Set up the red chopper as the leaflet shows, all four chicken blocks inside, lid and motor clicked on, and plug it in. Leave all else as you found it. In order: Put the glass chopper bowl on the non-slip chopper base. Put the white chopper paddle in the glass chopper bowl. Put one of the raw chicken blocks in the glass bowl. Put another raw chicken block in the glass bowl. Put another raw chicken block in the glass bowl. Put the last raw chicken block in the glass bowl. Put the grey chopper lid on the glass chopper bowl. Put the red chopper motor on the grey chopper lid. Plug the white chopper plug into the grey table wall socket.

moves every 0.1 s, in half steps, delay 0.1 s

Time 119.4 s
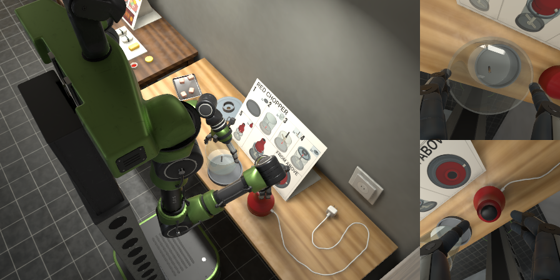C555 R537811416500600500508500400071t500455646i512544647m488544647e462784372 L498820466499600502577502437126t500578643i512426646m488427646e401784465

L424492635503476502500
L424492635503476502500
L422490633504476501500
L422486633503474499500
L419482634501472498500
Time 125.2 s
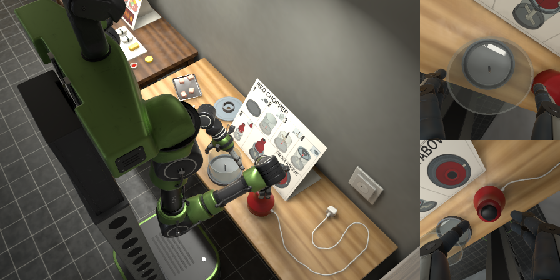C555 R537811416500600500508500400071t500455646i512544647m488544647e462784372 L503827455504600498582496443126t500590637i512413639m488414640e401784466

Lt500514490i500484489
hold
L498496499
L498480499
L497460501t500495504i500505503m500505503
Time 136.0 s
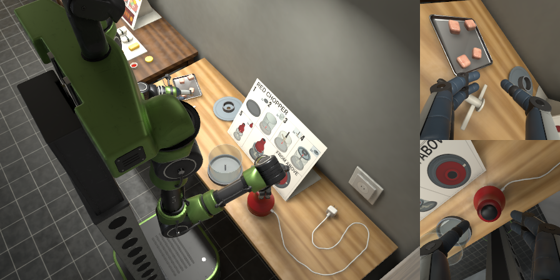C555 R537811416500600500508500400071t500455646i512544647m488544647e462784372 L458832546550573546586452484036t500527646i512474647m488474647e406781440

L491498506442456511500
L492500502440456512500
L491500499440456512500
L492502494442456513500
L490502493442454513500
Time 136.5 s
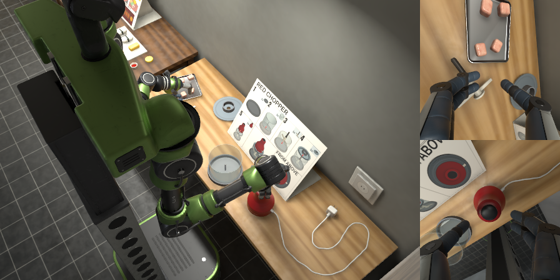C555 R537811416500600500508500400071t500455646i512544647m488544647e462784372 L456833546532591525588461527036t500527646i512474647m488474647e404782444

L490504490442454513500
L489506488443454512500
L487506486445454513500
L486506485448454512500
L486504488456460511500
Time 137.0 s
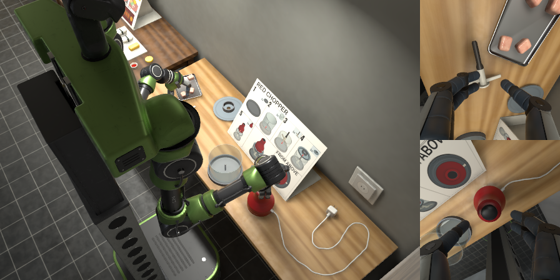C555 R537811416500600500508500400071t500455646i512544647m488544647e462784372 L454834544521598497577486563036t500527646i512474647m488474647e405783451

L487504491464468509500
hold
hold
hold
hold
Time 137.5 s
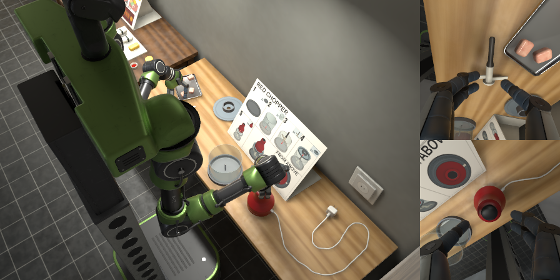C555 R537811416500600500508500400071t500455646i512544647m488544647e462784372 L452835542518597484567500574036t500527646i512474647m488474647e406784455

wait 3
L498512499502498501500
L497528498
L497546498502498504500
L496554499504498505500
L496552499
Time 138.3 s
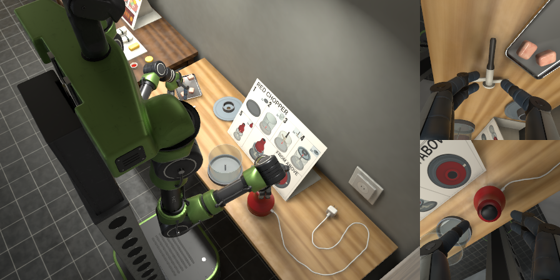C555 R537811416500600500508500400071t500455646i512544647m488544647e462784372 L452840542517597485567500575036t500527646i512474647m488474647e406784455

L497544498t500495500i500505500m500505500
L498536499i500506500m500506500
L498528499502500501500t500495500m500506500
L498518499t500495500i500506500m500506500
L498510499t500495500i500506500m500506500
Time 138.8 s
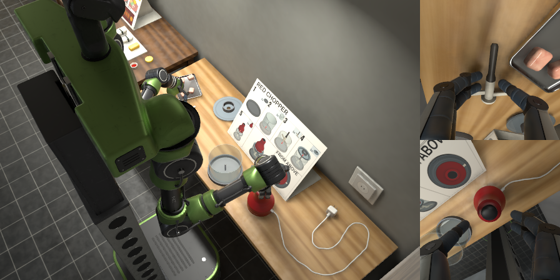C555 R537811416500600500508500400071t500455646i512544647m488544647e462784372 L452848542515598486566500575025t500522646i512480647m488480647e406784455

Lt500495500i500506500m500506500
Lt500495500i500506500m500506500
Lt500495500i500506500m500506500
Lt500500499i500506500m500501500
Lt500496498i500503499m500504498
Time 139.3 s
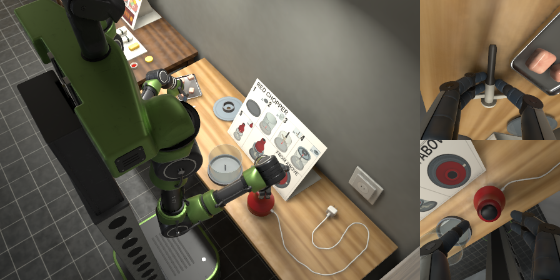C555 R537811416500600500508500400071t500455646i512544647m488544647e462784372 L452848542515598486566500575014t500517646i512486647m488486648e406784455

Lt500490496i500507497m500509496
Lt500484494i500510495m500512495
Lt500484493i500512495m500512495
Lt500485494m500512495
hold
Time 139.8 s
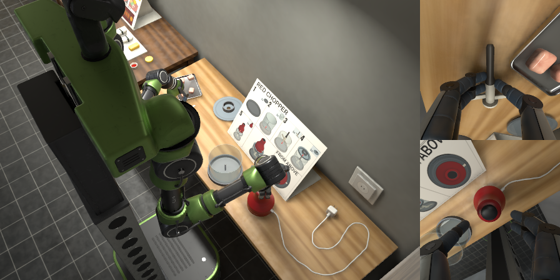C555 R537811416500600500508500400071t500455646i512544647m488544647e462784372 L452848542515598486566500575011t500515645i512487647m488487647e406784455

hold
L498488499
L498476499
L498460499
L498450499503502499500
L500452500511508498500
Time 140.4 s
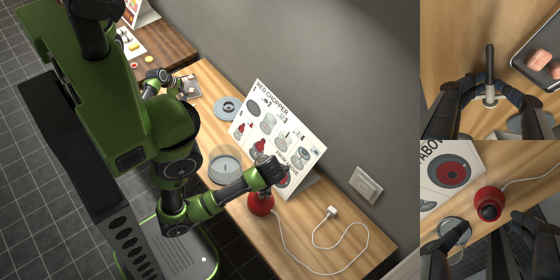C555 R537811416500600500508500400071t500455646i512544647m488544647e462784372 L452845542515598486566500575011t500515645i512487647m488487647e406784454

L500458500521516498500
L502462504529522496500
L502464508538528495500
L504464512541530494500
L505466518543532494500
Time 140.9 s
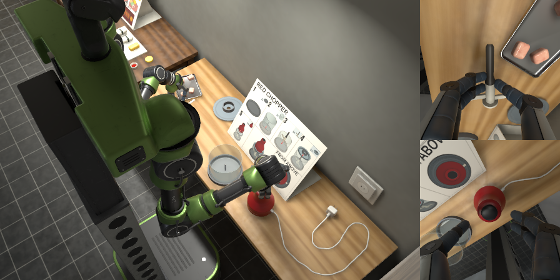C555 R537811416500600500508500400071t500455646i512544647m488544647e462784372 L452837544516599501575487565011t500515645i512487647m488487647e404783449

L506466519543532494500
L508468520543532494500
L508470520542532495500
L508472520542532495500
L509476518543532494500
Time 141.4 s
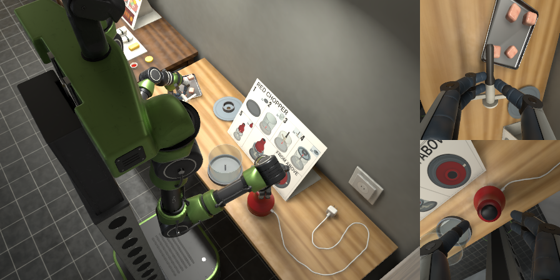C555 R537811416500600500508500400071t500455646i512544647m488544647e462784372 L454831548522594524586469541011t500515645i512487647m488487647e403782444

L510478517543532494500
L511482515543532494500
L511484512543532494500
L512488508543532494500
L511490505545532495500
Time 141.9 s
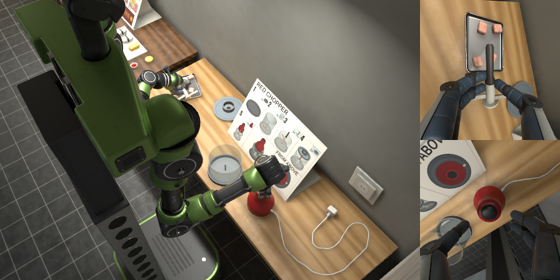C555 R537811416500600500508500400071t500455646i512544647m488544647e462784372 L457827552533583544590458511011t500515645i512487647m488487647e404781441

L512492501545532495500
L513496499545532495500
L513498495543532494500
L514502490543532494500
L513504485543532494500
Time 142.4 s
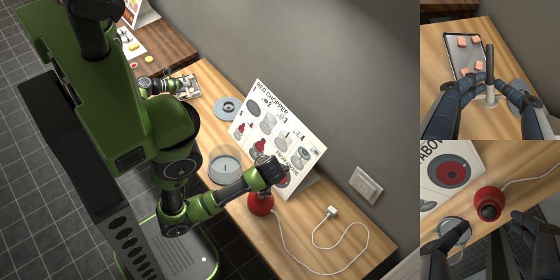C555 R537811416500600500508500400071t500455646i512544647m488544647e462784372 L460826552547567558588456479011t500515645i512487647m488487647e405781440

L514508480543532494500
L514510476543532494500
L514514473542532495500i500513494
L516516467542532495500
L513518463542534495500
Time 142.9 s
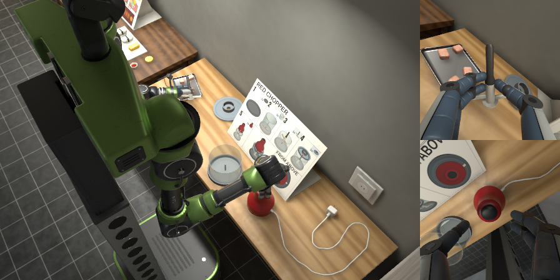C555 R537811416500600500508500400071t500455646i512544647m488544647e462784372 L463827548562547563578464450011t500515645i512487646m488487647e407781441

L514522459543534494500
L515524454543534494500
L516524453543532494500
L517524451542532495500
L517524451542532495500
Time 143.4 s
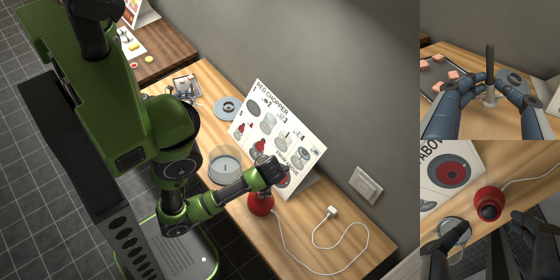C555 R537811416500600500508500400071t500455646i512544647m488544647e462784372 L466831540577527558564480426011t500515645i512487646m488487647e408782444

L515524454541530494500
L512518462535526495500
L509512472527522497500
L506506485517514500500
L503502492
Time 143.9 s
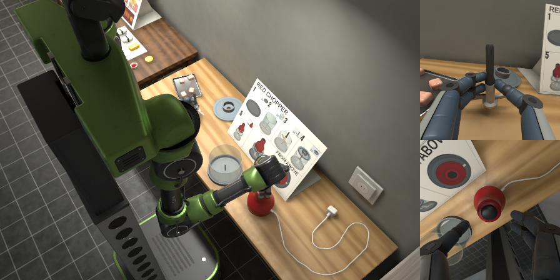C555 R537811416500600500508500400071t500455646i512544647m488544647e462784372 L469835532587512548549497413011t500515645i512487646m488487647e408783448

hold
hold
hold
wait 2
L498506499506500502500
L497514498511500505500
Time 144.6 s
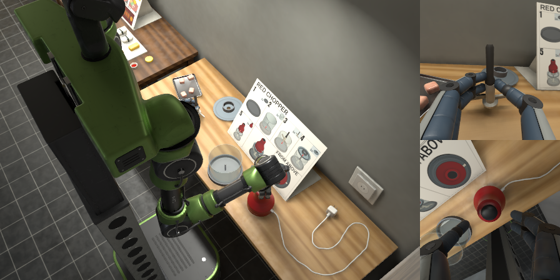C555 R537811416500600500508500400071t500455646i512544647m488544647e462784372 L470835532588511546547500412011t500515645i512487646m488487647e408783449

L497520498514500507500
L497524498514500507500
L498526499511500505500
L499528497
L498520499
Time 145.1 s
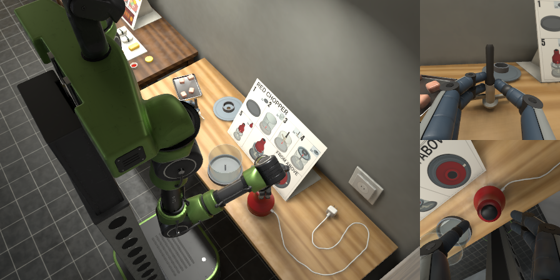C555 R537811416500600500508500400071t500455646i512544647m488544647e462784372 L470840531588510547546509412011t500515645i512487646m488487647e408783450

L498512499t500490496i500510496m500509496
Lt500497499i500503499m500503499
Lt500501500i500499500m500499500
L498498499t500502500i500498500m500498500
Lt500503500i500497500m500497500
Lt500504500i500496500m500496500
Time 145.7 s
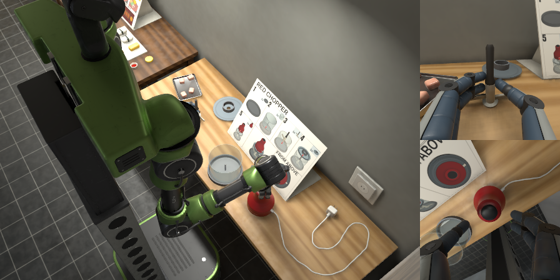C555 R537811416500600500508500400071t500455646i512544647m488544647e462784372 L470841531588510547546510412016t500518645i512484646m488485647e408783451

Lt500510500i500490500m500489500
Lt500508500
hold
Li500497500
Lm500499500
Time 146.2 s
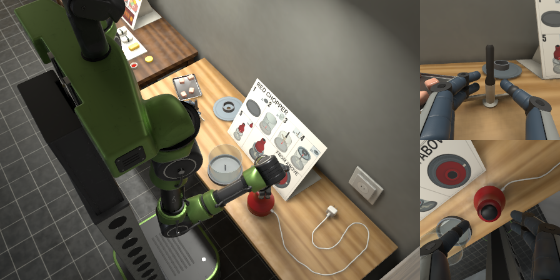C555 R537811416500600500508500400071t500455646i512544647m488544647e462784372 L469841531588510547546510412036t500527645i512474647m488474647e408783451

L497498498
L482496490
L465494480
L446492470
L435490464499500502500m500501500
L438490467491496506500t500496499i500503499m500504499
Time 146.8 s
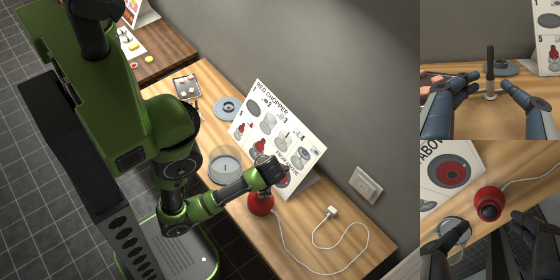C555 R537811416500600500508500400071t500455646i512544647m488544647e462784372 L463841528588510547546510412036t500527645i512474647m488474647e411783447

L447488475479490512500t500499500i500501500m500502500
L453480484465484519500t500495499i500504499m500504499
L453470497452480527500t500501500i500500501m500499500
L457460509443478533500m500499500
L462450520439476535500t500502501
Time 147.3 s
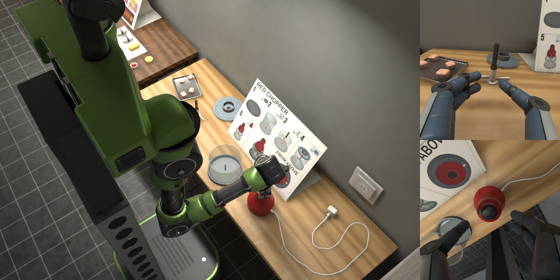C555 R537811416500600500508500400071t500455646i512544647m488544647e462784372 L453837525580533550554497416032t500525645i512476647m488476646e416780438

L473442528439476538500
L486436534440476541500
L506432533442478542500
L523430530443478543500
L541434521444478546500
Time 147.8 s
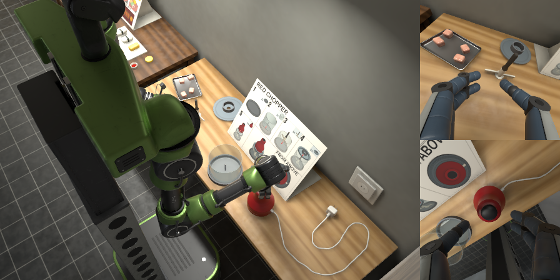C555 R537811416500600500508500400071t500455646i512544647m488544647e462784372 L451826531558571539569483430033t500526645i512476647m488476646e411780436

L559440514447478548500
L571450506449476550500
L582460498452476552500
L584472495454474553500
L582484494456474552500
